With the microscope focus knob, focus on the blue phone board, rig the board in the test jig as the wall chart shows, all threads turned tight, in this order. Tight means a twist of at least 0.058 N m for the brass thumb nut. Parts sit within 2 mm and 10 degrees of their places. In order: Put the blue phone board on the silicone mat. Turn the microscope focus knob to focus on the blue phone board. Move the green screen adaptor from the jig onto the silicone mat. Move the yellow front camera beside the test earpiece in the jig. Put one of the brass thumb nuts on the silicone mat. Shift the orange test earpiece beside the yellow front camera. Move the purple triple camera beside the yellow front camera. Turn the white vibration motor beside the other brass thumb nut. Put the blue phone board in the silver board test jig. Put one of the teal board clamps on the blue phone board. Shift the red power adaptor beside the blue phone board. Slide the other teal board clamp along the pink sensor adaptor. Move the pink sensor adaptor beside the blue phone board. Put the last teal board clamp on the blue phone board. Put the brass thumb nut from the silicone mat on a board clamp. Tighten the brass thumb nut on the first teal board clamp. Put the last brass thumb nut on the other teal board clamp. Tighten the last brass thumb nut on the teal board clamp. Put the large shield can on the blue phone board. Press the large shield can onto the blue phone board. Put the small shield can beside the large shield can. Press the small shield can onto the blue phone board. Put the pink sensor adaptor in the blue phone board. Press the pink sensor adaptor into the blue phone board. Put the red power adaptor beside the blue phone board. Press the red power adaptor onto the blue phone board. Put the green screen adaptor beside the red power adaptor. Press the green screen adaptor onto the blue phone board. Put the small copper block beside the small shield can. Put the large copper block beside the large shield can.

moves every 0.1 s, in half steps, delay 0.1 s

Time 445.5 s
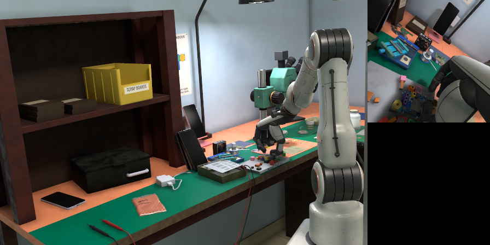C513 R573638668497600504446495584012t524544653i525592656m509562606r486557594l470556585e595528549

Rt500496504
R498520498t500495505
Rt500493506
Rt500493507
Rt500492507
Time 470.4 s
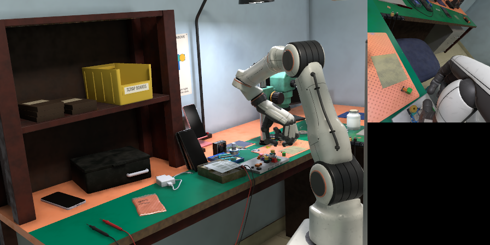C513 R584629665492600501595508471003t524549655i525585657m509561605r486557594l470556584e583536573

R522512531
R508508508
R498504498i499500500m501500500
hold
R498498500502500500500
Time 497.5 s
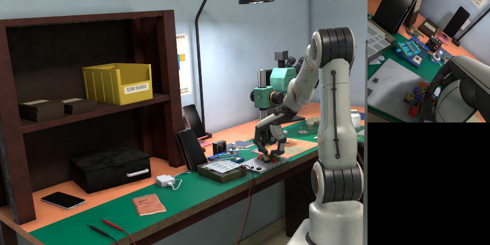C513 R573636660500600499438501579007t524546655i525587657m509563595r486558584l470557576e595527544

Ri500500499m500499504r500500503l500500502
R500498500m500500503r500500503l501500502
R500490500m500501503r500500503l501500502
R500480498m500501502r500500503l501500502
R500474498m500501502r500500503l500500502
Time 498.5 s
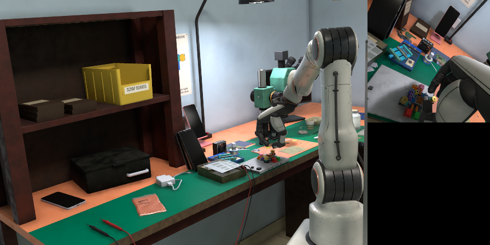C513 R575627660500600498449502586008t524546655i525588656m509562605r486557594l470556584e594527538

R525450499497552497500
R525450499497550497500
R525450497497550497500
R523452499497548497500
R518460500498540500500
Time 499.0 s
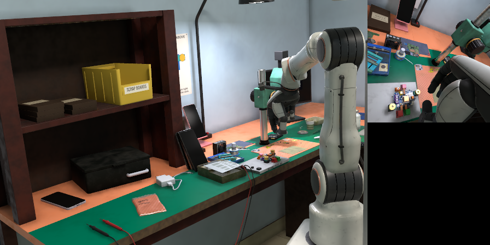C513 R581614659499600495495505600008t524546655i525588656m509562605r486557594l470555584e595527529

R512476501498522498500
R504492499498506498500
hold
hold
hold
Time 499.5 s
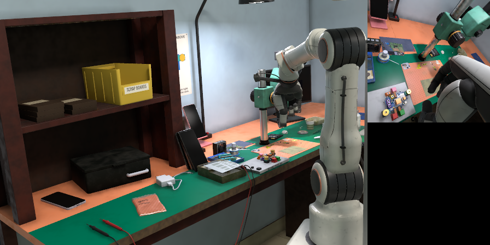C513 R584609659498600494513506599008t524546655i525588656m509562605r486557594l470555584e595527527

hold
hold
hold
hold
hold
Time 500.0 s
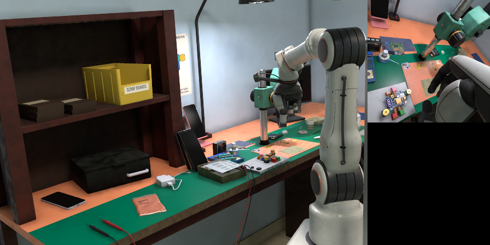C513 R584609659498600494513506599008t524546655i525588656m509562605r486557594l470555584e595527528

hold
hold
hold
hold
hold
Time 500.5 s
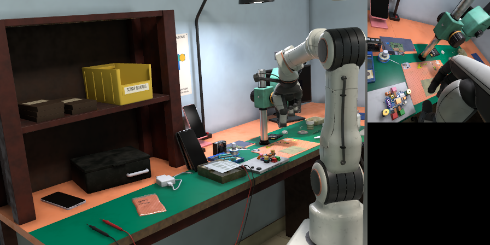C513 R584609659498600494513506599008t524546655i525588656m509562605r486557594l470555584e595527528

done
